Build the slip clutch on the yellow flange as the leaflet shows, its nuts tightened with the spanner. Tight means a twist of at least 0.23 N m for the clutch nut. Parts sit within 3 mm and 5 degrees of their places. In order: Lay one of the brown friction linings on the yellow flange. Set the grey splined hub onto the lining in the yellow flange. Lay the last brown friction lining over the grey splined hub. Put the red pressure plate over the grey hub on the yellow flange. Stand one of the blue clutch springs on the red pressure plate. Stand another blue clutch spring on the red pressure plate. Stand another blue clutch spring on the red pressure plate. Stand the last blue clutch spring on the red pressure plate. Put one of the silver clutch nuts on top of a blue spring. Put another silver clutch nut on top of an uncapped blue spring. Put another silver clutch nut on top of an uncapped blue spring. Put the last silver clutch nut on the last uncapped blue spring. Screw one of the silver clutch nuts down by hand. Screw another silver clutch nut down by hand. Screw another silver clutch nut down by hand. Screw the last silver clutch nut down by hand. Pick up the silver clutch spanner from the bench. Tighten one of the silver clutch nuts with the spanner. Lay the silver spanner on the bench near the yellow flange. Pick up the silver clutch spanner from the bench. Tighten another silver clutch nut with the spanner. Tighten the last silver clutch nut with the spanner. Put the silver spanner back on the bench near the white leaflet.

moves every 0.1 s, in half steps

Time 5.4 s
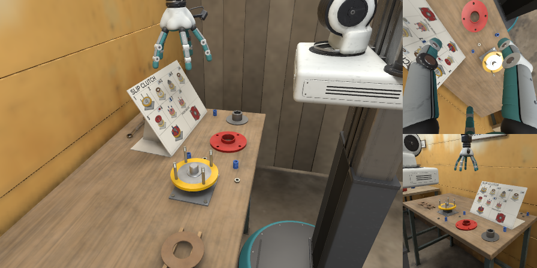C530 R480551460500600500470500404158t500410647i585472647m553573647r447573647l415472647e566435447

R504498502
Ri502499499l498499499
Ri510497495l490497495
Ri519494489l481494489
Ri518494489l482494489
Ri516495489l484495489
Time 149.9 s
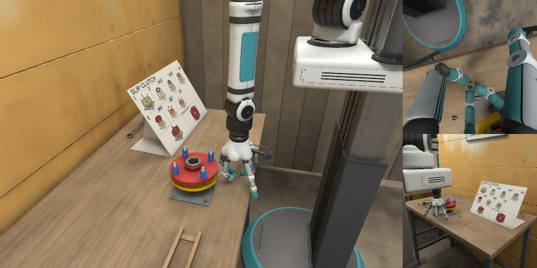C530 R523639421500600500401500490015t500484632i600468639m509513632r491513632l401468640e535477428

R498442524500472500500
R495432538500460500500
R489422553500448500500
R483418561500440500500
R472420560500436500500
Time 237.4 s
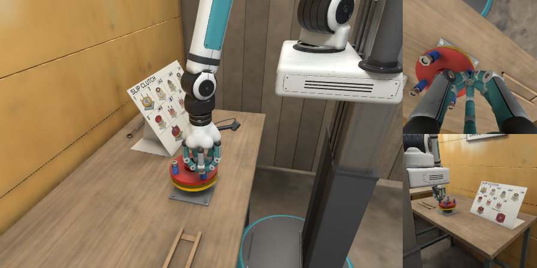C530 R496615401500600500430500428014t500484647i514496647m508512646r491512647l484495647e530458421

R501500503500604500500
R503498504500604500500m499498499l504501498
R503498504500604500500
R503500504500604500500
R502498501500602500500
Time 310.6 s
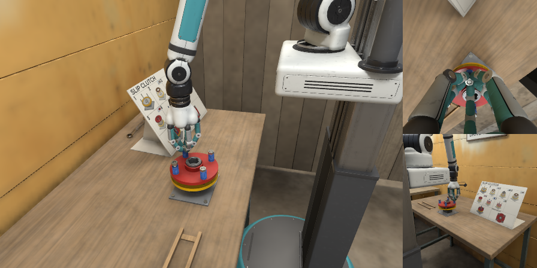C530 R481614429501600500581499441014t500485647i514496647m509512647r492513648l484495647e522459439

R503498504502604501500
R501498503502604501500
R502498501500604500500
R501498503500602500500
R503500504500602500500i496502498r502492497
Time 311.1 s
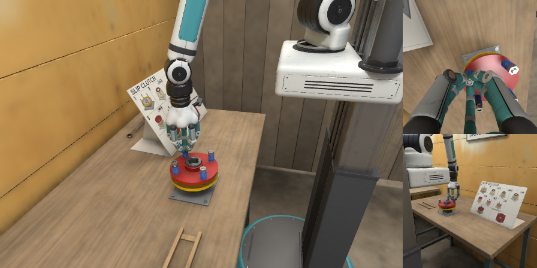C530 R481614429500600500496500400014t500485647i514496647m509512646r492514648l485495647e522459439

R504500502500604500500
R503498504500604500500
R503498504500604500500
R503500504500604500500
R503500504500604500500
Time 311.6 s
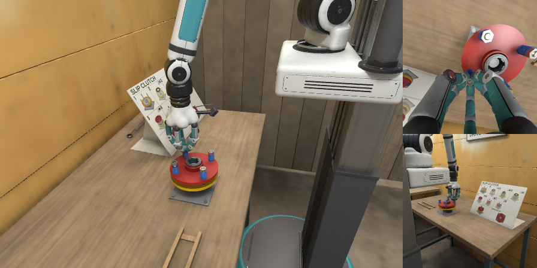C530 R481614429500600500415500447014t500485647i514496647m509512646r492513648l485495647e522459439

R503498504500604500500
R503498504500602500500
R503500504500602500500
R504500502500604500500
R504498502500604500500
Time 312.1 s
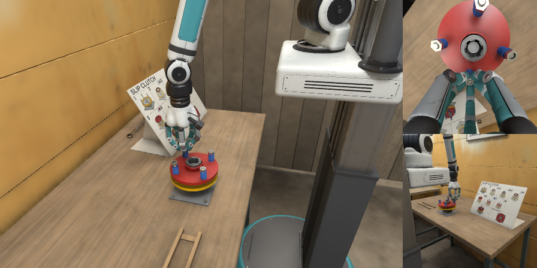C530 R481614429500600500409500541014t500485647i514496647m509512646r492513648l485495647e522459439

R505498503500604500500
R505500503500604500500
R504500502500602500500
R504498502500602500500i495503496m497498498l504502497
R504498502500604500500
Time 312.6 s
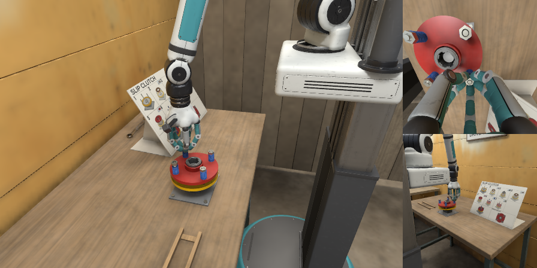C530 R481614429500600500482500598014t500485647i514496647m509512646r492513648l485495647e522459439

R504500502500604500500
R504498502500604500500
R504498502500604500500
R504498502500602500500
R504498502500602500500
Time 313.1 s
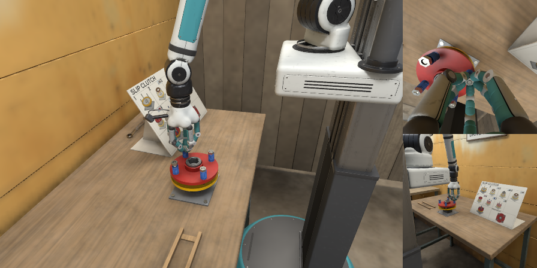C530 R481615429500600500572500570014t500485647i514496646m509512646r492513648l484495647e522459439

R504498502502572501500
R504498502502530501500i495502498m498498499r502493496l505503497
R504498502500506500500
hold
R504498502500500500500
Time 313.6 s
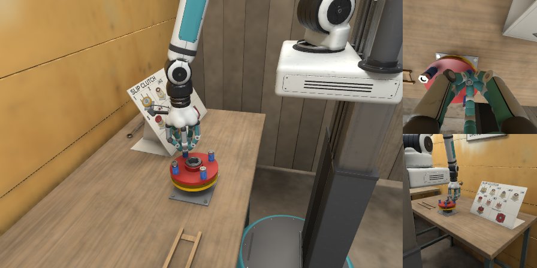C530 R481615429500600500590500543014t500485647i513496646m508512646r491513647l484495647e522459439

hold
Rt500503499i496501499m498499500l505503498
Rt500501499i498501499m499499500r501497499l502501499
Rt500500499i500500499m500500499r500501500l499500500
Rt500499500i501500500m500501500
Ri501500500m501501500r499501500
Rt500499500i501500500m501502500l499500500
Rt500498500i502500500m502502500r498502500l498499500
Rt500496500i504499500m502503500r498503500l496499500
hold
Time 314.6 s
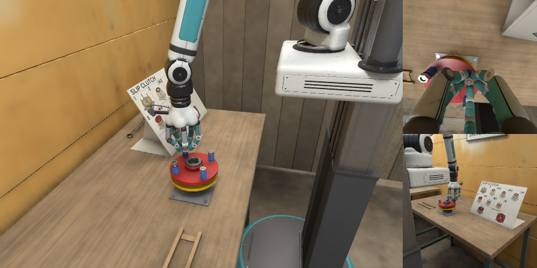C530 R481615429500600500590500543021t500480647i517495647m510514646r489515648l480493647e522459439

Rr498502500l499500500
Rt500500499r499501499l501500499
R502498501500470500500m501501500
R502498501500426500500r500500499
R502498501500402500500
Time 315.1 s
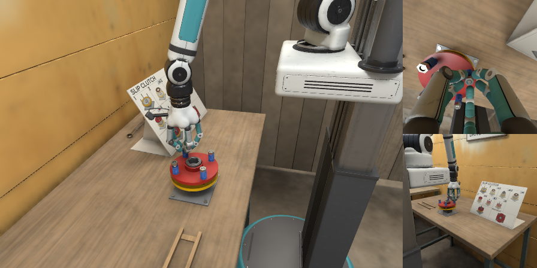C530 R481615429500600500570500572024t500480646i519494647m512516646r488517647l481493646e522459439

R502498501500398500500i500499500
R502498501500398500500
R502498501498396499500
R504498502498396499500
R504498502500396500500
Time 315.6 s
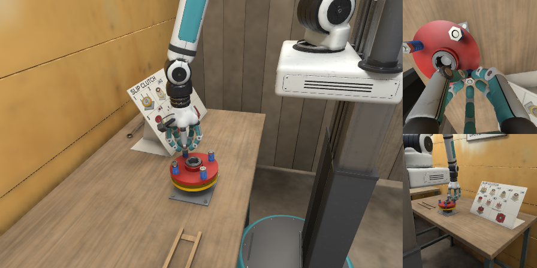C530 R481615429500600500480500598024t500480646i519494647m512516646r488516646l481493646e522459439

R502498501499396502500
R502498501500396500500
R504498502500398500500
R504498502500398500500
R502498501500396500500
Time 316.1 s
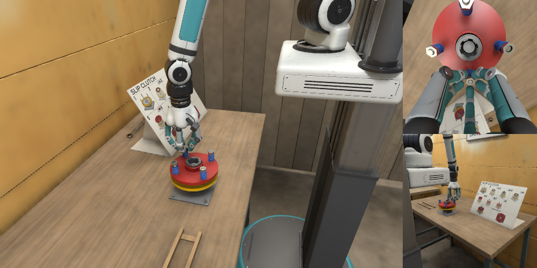C530 R481614429500600500408500538024t500480646i519494647m512516646r488516646l481493646e522459439

R502498501500396500500
R502500501500396500500
R504498502500396500500
R504498502500398500500
R502498501500398500500
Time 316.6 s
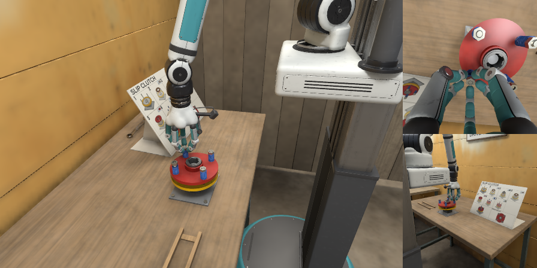C530 R481615429500600500417500445024t500480646i519494647m512516646r488516646l481493646e522459439

R502498501500396500500
R502498501500396500500
R504498502500396500500
R504498502500396500500
R502498501500398500500
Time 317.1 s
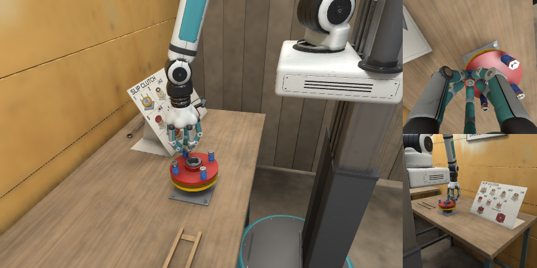C530 R481615429500600500499500400024t500480646i519494647m512516646r488516646l481493646e522459439

R502498501500398500500
R504498502500396500500
R504498502500396500500
R502498501500396500500
R502498501500398500500
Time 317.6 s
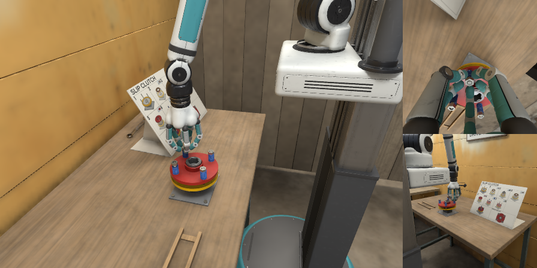C530 R481615429500600500583500444024t500480646i519494647m512516646r488516646l481493646e522459439

R502498501500398500500
R504498502500400500500
R504498502499430502500
hold
R502498501500496500500
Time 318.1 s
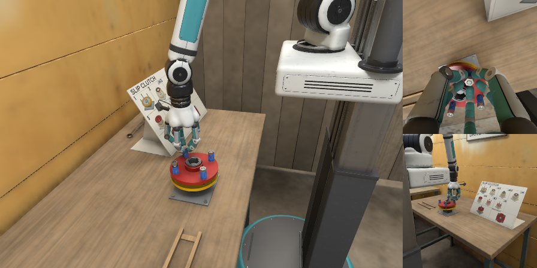C530 R481615429500600500600500500024t500480646i519494647m512516646r488516646l481493646e522459439

hold
hold
Rt500501500i499501499r500499500
Rt500504500i495502499m498497500r502496500l503501500
Rt500505500i495502500l504502500
Rt500505500m497497500r503496500
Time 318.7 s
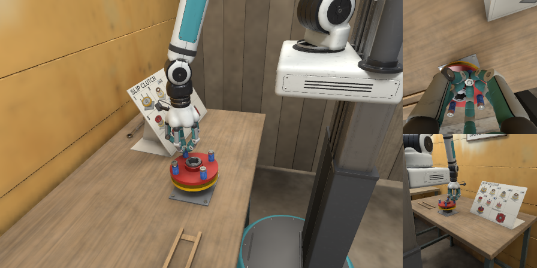C530 R481615429500600500600500500018t500483647i515495647m510514646r490514647l483494646e522459439

Rt500505500i496501500m497496500r503496500l504502500
Rt500499500i500500499r501500500l504501500
Rt500501499i498501499m500499500r501499499l501500500
Rt500504498i494502497m498497498r503495497l504501498
R504500502500502500500i494502498l503501498
R504498502500534500500r503496498l503501498
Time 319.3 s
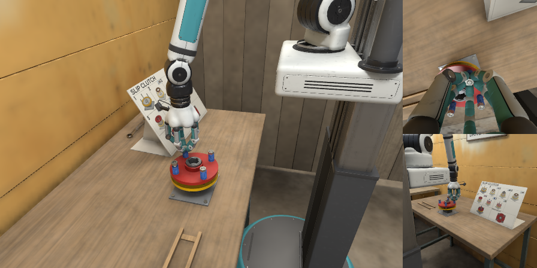C530 R481615429500600500600500499015t500484647i514495647m509513647r491512647l485495647e522459439

R504498502500576500500
R504498502500598500500
R504498502500604500500l504501498
R502498501499604502500
R502498501499604502500
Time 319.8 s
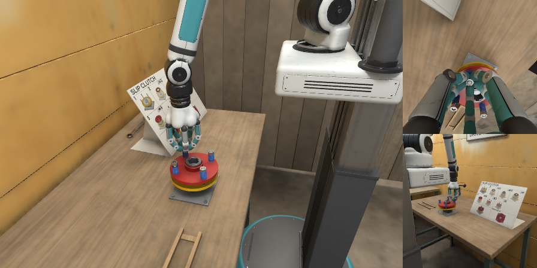C530 R481615429500600500565500424015t500485647i514495647m509513647r491513647l484496647e522459439

R502498501500604500500
R502500501500602500500
R502500501500602500500
R502498501500604500500
R501498503500604500500
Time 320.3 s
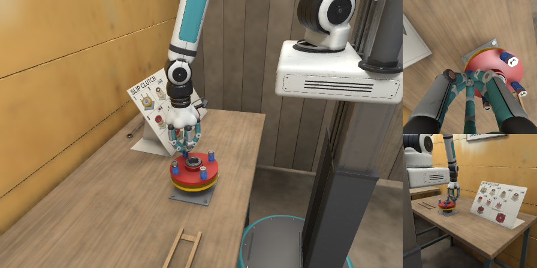C530 R481615429500600500473500404015t500485647i514495647m509513647r491513647l485496646e522459439

R501498503500604500500
R501498503500604500500
R503498504500604500500m497497497r501495497l503499498
R503498504500604500500
R502500501500604500500
